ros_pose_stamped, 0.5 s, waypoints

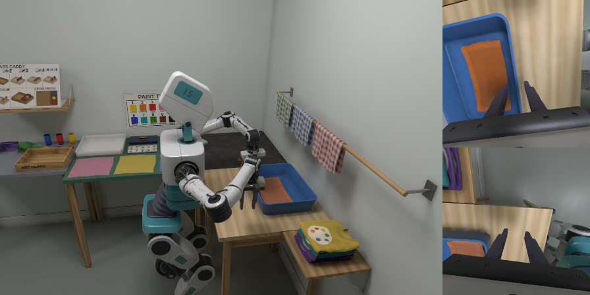R 330 -271 132, 1 14 -99, -100 9 0, 47. L 434 -14 128, 9 0 -100, -100 0 -9, 44. Base. Camera -34 -1416 1024, 18 88 -44, 98 -18 2
right_pose: {position: {x: 0.3296, y: -0.2713, z: 0.1325}, orientation: {x: -0.673, y: 0.737, z: 0.046, w: 0.052}}
right_gripper: {position: 0.0468}
left_pose: {position: {x: 0.4345, y: -0.0141, z: 0.1284}, orientation: {x: -0.705, y: 0.708, z: -0.032, w: 0.031}}
left_gripper: {position: 0.0442}
base: {forward: 0.0000, left: 0.0000, turn_left: 0.000}

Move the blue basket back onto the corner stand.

right_pose: {position: {x: 0.3298, y: -0.2715, z: 0.1323}, orientation: {x: -0.673, y: 0.737, z: 0.046, w: 0.051}}
left_pose: {position: {x: 0.4358, y: -0.0145, z: 0.1113}, orientation: {x: -0.705, y: 0.708, z: -0.031, w: 0.031}}
left_gripper: {position: 0.0392}
